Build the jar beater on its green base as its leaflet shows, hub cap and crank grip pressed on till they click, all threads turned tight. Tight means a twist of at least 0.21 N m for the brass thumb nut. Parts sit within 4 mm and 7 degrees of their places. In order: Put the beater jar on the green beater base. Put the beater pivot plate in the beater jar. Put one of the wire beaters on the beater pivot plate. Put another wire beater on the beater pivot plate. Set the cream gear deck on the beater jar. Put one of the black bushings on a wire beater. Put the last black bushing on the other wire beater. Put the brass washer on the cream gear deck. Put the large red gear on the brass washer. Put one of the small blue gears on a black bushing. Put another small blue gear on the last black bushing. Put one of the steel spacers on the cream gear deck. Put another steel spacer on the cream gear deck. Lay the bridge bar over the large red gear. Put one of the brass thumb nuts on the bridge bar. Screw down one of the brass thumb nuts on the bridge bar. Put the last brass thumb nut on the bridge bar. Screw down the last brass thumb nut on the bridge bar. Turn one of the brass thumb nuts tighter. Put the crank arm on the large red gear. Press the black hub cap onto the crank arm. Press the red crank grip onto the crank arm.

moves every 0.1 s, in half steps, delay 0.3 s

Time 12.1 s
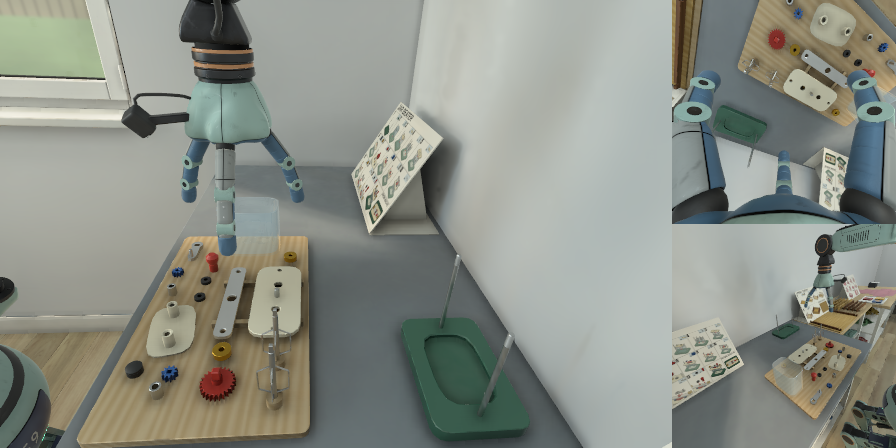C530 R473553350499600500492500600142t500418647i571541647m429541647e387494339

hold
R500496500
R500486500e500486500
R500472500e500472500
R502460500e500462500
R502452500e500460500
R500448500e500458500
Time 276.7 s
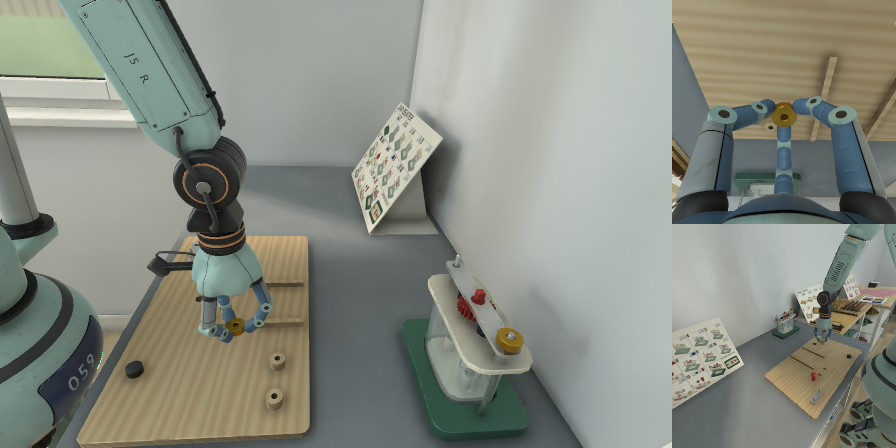C530 R468603352500600500537500593024t500480646i518510646m483510645e424465348

R594462518500442498500
R596464519500442498500
R596466519500442500500
R592466520500442498500
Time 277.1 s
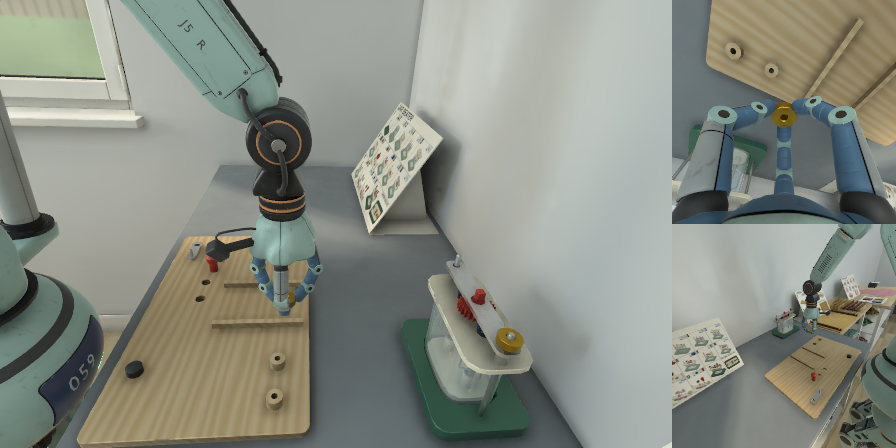C530 R488593355499600500493500600023t500481645i517509645m483510645e428467349

R594466520500440498500
R594466518500442498500
R595466516500442498500
R596464519500442498500
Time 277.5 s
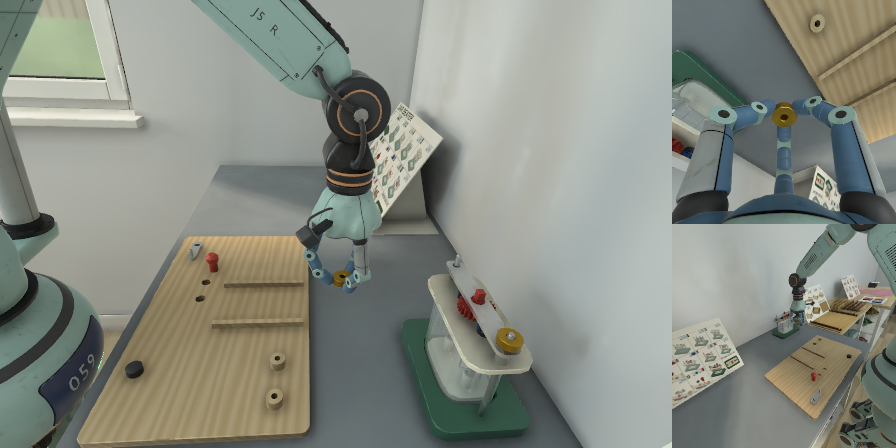C530 R509585359499600500450499587023t500481645i517509645m483510645e437474351

R594468518500442498500
R594470518500444498500
R588474517500448498500
R575484514500456498500
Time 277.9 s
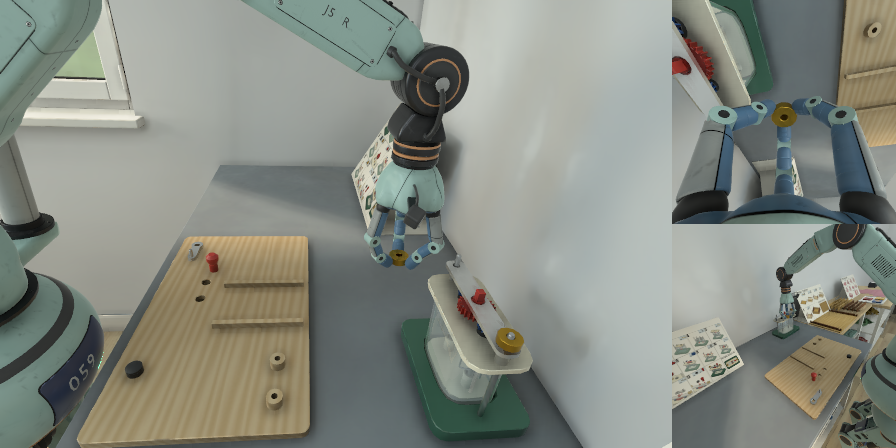C530 R530577363499600500417499556023t500481645i517509645m483510645e449485353

R553500510500468498500
R529514506500482498500
R512512502500492498500
hold
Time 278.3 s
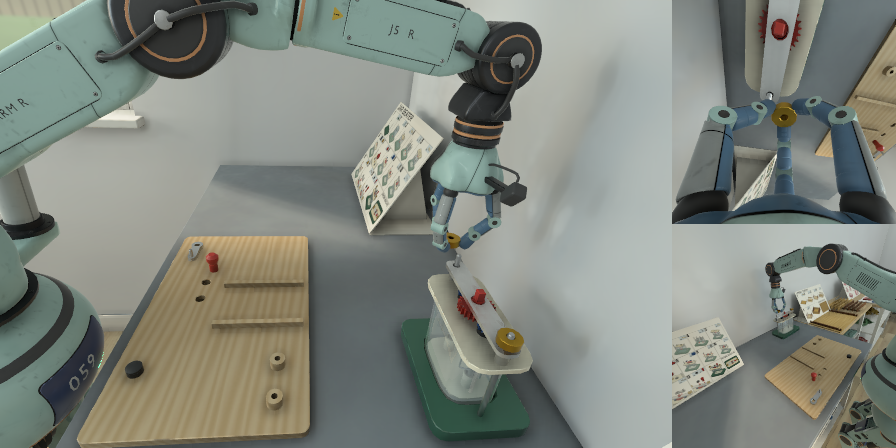C530 R549572366499600500402499520023t500481645i517509645m483510645e463505355

hold
hold
hold
hold
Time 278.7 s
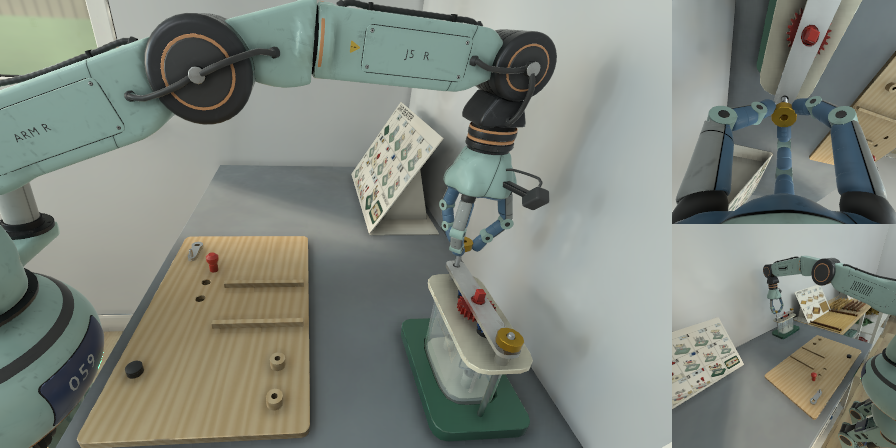C530 R553574367499600500401499511023t500481645i517509645m483510645e467513356

hold
R500502500
R500506500
R500508500
R500508500
R500508500
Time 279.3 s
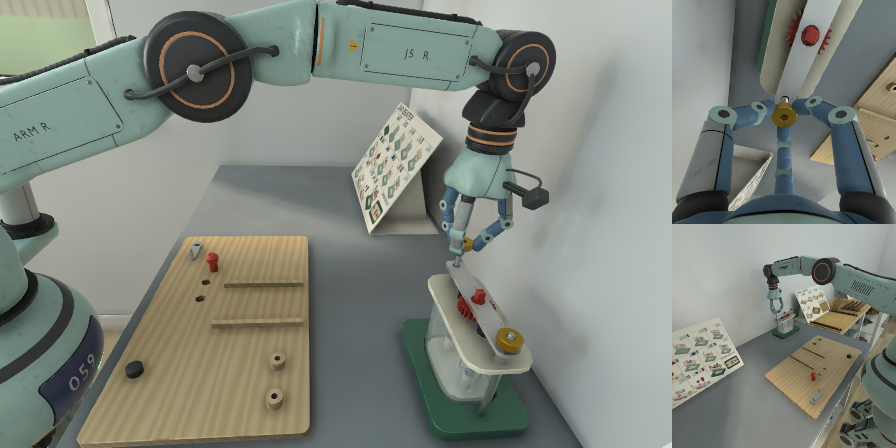C530 R553574367500600500401500511023t500481645i517509645m483510645e467513356

R500506500
R500506500
R500508500
R500508500
